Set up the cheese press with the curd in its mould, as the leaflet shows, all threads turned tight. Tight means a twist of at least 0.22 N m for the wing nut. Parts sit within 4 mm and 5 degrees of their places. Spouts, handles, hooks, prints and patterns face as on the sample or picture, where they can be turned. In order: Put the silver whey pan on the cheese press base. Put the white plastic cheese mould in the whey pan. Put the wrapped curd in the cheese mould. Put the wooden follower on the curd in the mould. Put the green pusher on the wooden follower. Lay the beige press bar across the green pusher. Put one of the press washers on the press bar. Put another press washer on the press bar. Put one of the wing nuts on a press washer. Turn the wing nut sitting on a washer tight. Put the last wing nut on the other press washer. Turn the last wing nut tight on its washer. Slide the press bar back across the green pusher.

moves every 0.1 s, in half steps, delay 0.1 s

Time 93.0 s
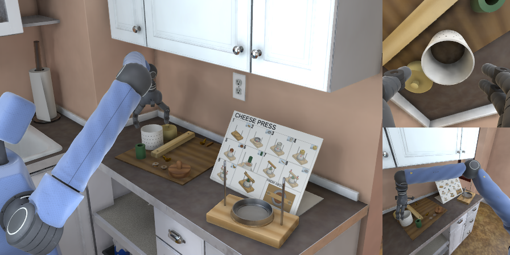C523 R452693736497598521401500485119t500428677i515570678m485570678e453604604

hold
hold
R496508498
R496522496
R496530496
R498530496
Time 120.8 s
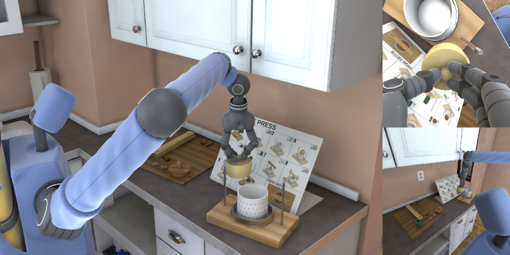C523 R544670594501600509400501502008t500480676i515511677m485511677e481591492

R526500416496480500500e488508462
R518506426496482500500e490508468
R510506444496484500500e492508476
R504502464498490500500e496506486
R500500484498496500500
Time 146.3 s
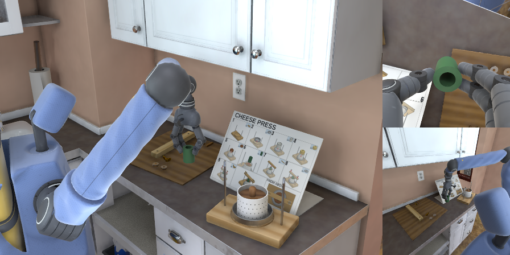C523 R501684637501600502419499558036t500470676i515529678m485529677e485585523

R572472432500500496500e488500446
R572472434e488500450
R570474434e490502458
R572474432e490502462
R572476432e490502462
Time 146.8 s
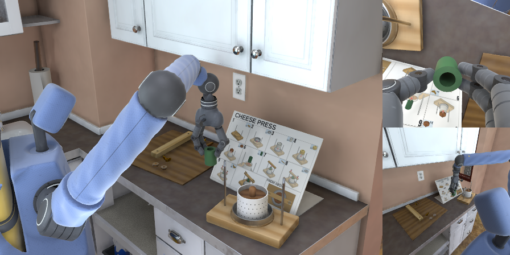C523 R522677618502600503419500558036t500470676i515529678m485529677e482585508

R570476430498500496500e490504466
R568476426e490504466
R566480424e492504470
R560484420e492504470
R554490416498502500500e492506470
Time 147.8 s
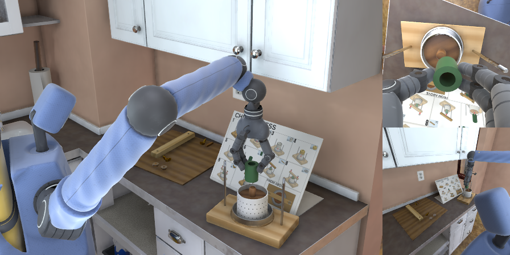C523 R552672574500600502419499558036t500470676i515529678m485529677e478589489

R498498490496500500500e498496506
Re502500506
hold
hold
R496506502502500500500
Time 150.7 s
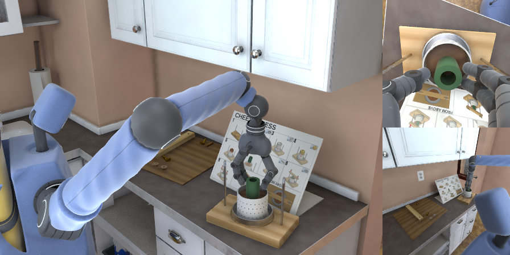C523 R552681571500600502419499558054t500461677i515537678m485537678e480593486

R496462512
R496468532502502498500
R492476556502504496500e504490528
R480488578502504496500e510490536
R465498592502502496500e516496536
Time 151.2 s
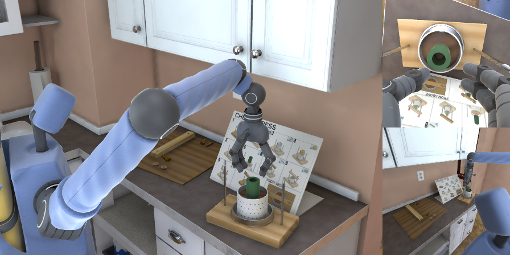C523 R550674583502600503420500560053t500461677i515537678m485537678e480589493

R453512594504502496500e520504532
R448522588e522508528
R444526584502502500500e526508530
R442528584502504500500e526508536
R440530584e526510538
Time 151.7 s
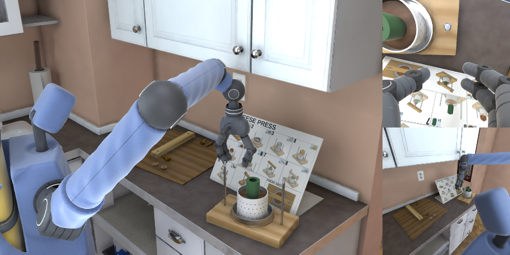C523 R537681608504600503422501562053t500461677i515537678m485537678e485588505

R440528584502502502500e526510542
R440526584e524506548
R440526584e522506554
R440524584502502500500e522508558
R440524586e520508564
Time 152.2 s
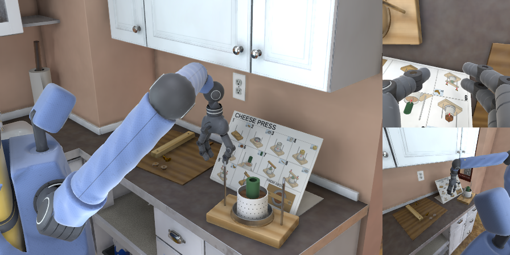C523 R521689631504600503423501564053t500461677i515537678m485537678e490589521

R442520586e518506568
R442518588502500502500e516506572
R444518588e512506576
R444516588e508508578
R443514590502502500500e506510582
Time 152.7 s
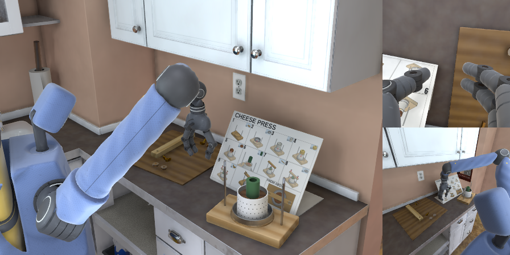C523 R506695656503600503423500564053t500461677i515537678m485537678e492589543

R445512590e502510584
R445514590e500510586
R445514590e496512586
R445512590e492514586
R445514590e488514588
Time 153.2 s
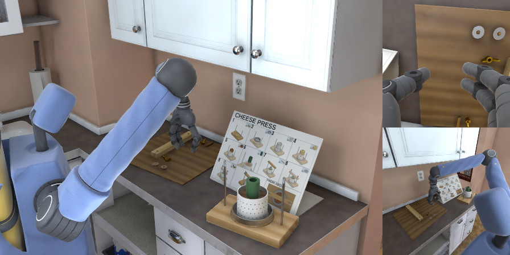C523 R491699681503600503424500565053t500461677i515537678m485537678e490591568

R445514590e484514588
R445514590e481518590
R447514590e477520590
R447516590e476522588
R450518584502502500500e476524582
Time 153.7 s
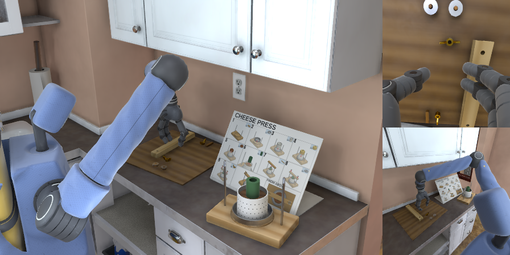C523 R477704706503600503424500565053t500461677i515537678m485537678e483595593

R456522574e478524574
R470522552
R482520532
R492512514
R496502502
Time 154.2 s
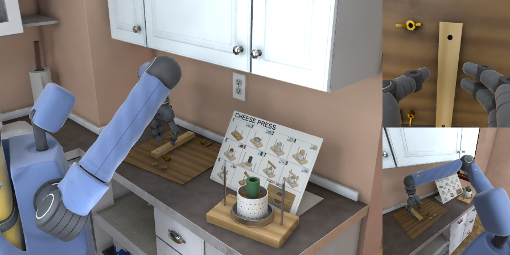C523 R470710719503600503424500565053t500461677i515537678m485537678e479599606

hold
hold
hold
hold
R500510504
R500522506
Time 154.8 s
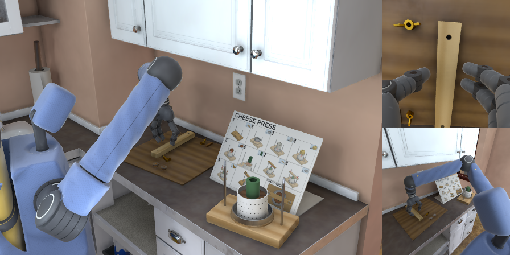C523 R470710719503600504424500565053t500461677i515537678m485537678e479600606

R500526504
R500524502
R498522500
R498520500
R498512500
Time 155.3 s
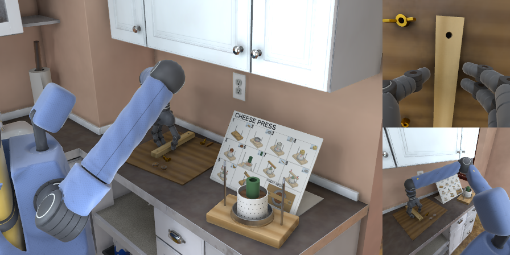C523 R470717720503600504424500565053t500461677i515537678m485537678e482604609

hold
hold
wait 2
Rt500505500i500496501m500495500
Rt500512500i500489501m500487500
Rt500513500i500488500
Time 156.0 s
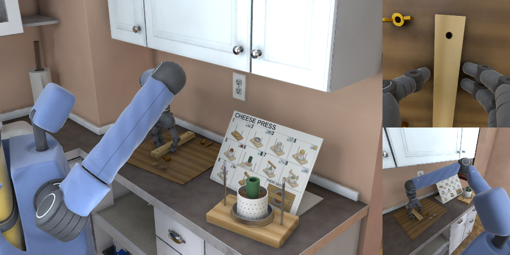C523 R470718720503600504424500565049t500464677i515535678m485535678e482604609

Rt500503499i500497499m500497499
Rt500510496i500493497m500492497
Rt500520492i500485495m500485495
R498496498t500527489i500480493m500480493
R498486498i500481494m500480493
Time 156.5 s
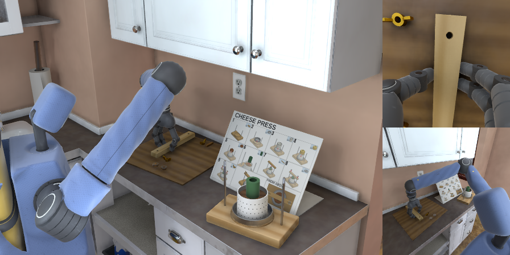C523 R470718720503600504424500565034t500471676i515528678m485528678e482604609

R498476498i500480494m500479493
R498470492e490484492
R502468482e494482482
R506464464e504480464
R508460448e512476448
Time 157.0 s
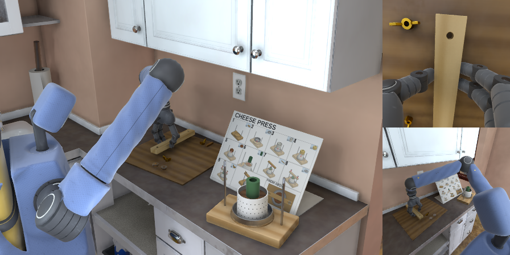C523 R471712717503600504424500565034t500472675i515528677m485528678e481599603

R514454434e516474436
R518454426e516472428
R518460428e514476430
R516468438
R510476454498500500500
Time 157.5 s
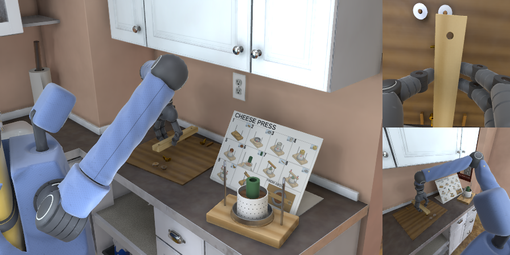C523 R475701699503600504424499565034t500472675i515528677m485528678e485592583

R504482470
R500490488
R498494498
hold
hold
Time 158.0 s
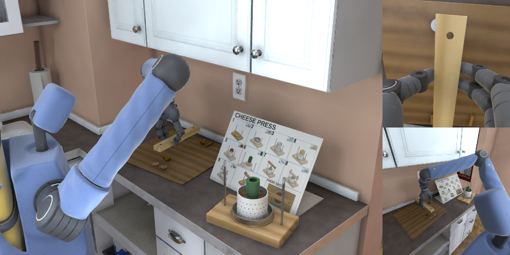C523 R477698693503600503424500565034t500472675i515528677m485528678e486591579

B500499500
B502493502
B506481505
B509467509
B512457512
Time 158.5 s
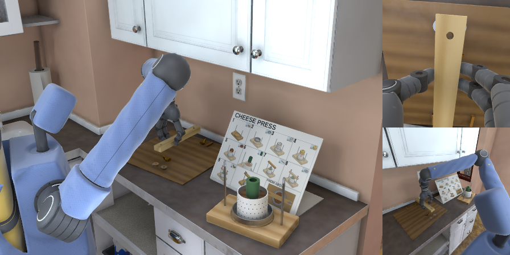C523 R479698690503600503424501565034t500472675i515528677m485528678e491591575

B514450514
B515446515
B515446515
B514451513
B512458511
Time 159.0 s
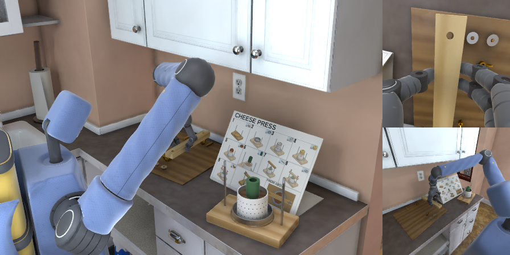C523 R492698672503600504420500560034t500472675i515528677m485528678e510591559

B509468508
B505481505
hold
hold
hold
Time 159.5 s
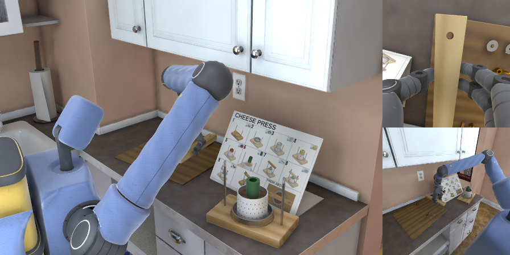C523 R497698666502600504419500559034t500472675i515528677m485528678e515591555

hold
hold
hold
hold
hold
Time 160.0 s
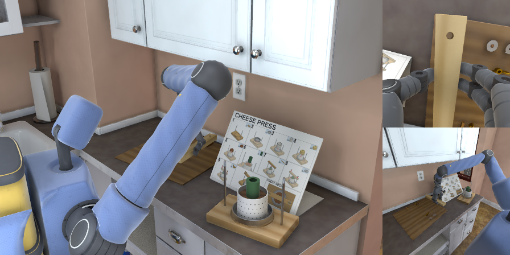C523 R498698666502600504419500559034t500472675i515528677m485528678e516591554

hold
hold
R500488490500496500500
R504476476500490500500
R510462454500480500500
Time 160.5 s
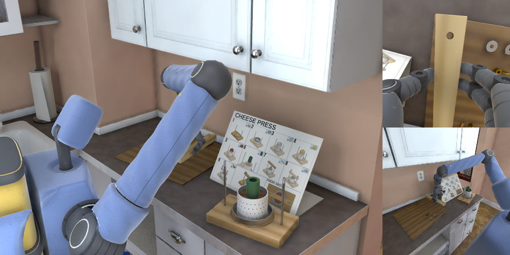C523 R498697664502600503418500557034t500472675i515528677m485528678e516589551

R516452436500474500500
R520446424500470500500e494468416
R522442418498466500500e489464410
R522440414498464498500e487468408
R522442414498466498500e485472408
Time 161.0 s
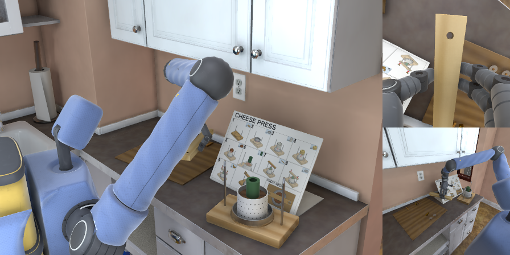C523 R504683644501600504405500531034t500472675i515528677m485528678e514581526

R522444414498466500500e481474408
R524444414498466500500t500525491m500478492e475476410
R526446414498466500500e472480412
R528448412498466500500e468480414
R533452410498464498500
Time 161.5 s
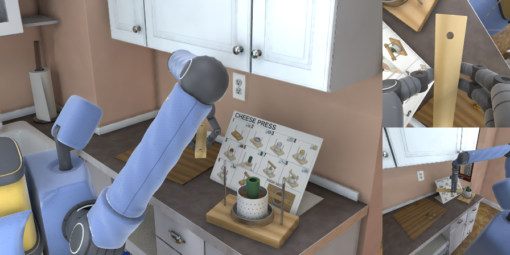C523 R511669620500600504400500499034t500472676i515528677m485528678e507574500

R537458410496464498500
R543466410496464498500e464490428
R548474414498464498500e466492432
R556482414498464498500e470496438
R560488416496464500500e476498448
